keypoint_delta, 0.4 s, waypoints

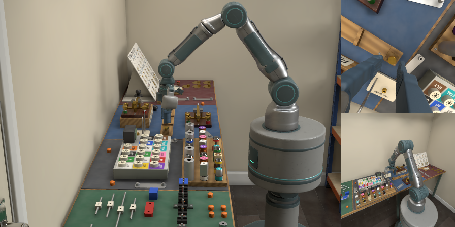R -24 784 2229, -1 100 0, 22 0 -98, 37. Base. Camera 1626, 0 32 95, 100 1 0

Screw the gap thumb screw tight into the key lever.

R500504502 B500500500
